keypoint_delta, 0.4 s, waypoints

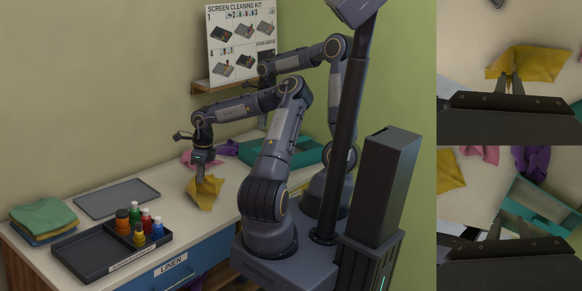R 218 669 1687, 0 100 0, 38 0 93, 34. L -8 773 1419, 0 100 1, 23 -1 97, 12. Base. Camera 854, 3 41 91, 100 -7 0

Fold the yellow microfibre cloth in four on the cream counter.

R518493511498500499501501498 L509492542500500499503501509 B501501500
